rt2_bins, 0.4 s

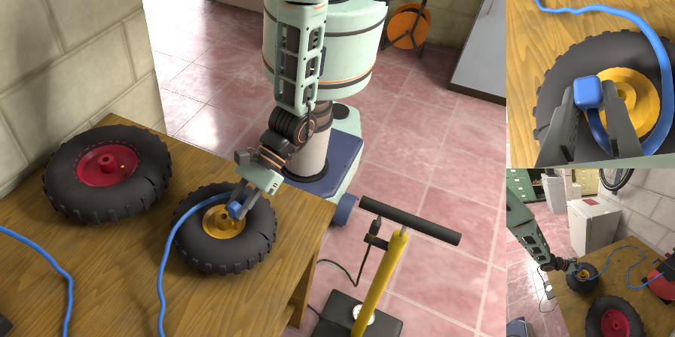R 662 86 717, 78 -19 -59, -24 -97 -1, 21. Camera 1103 377 1412, -61 -33 -72, -48 87 1

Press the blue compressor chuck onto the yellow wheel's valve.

0 127 128 128 128 129 128 64
